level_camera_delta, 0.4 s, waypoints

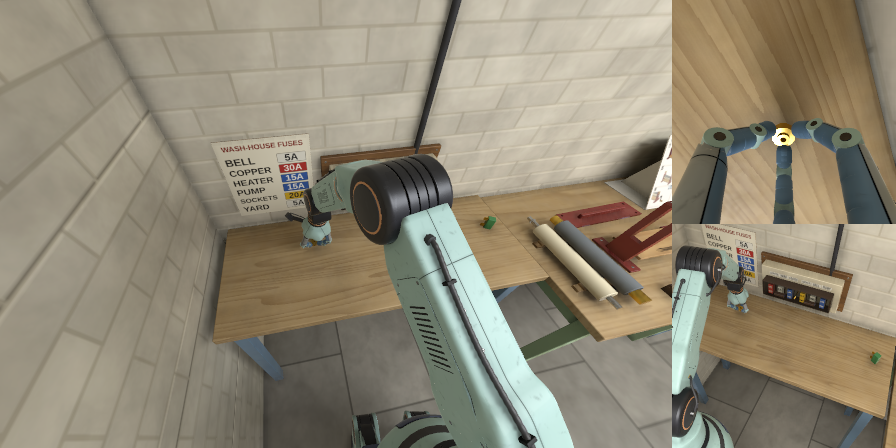R -78 678 524, -15 97 20, 70 -4 71, 21, tips 0 -18 145, 16 9 144, -16 9 145. Base. Head -3 48. Camera 1535, 0 75 67, 100 0 0

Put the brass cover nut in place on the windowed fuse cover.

R490497540546505519485t500504498i496498498m505497497 B500500500
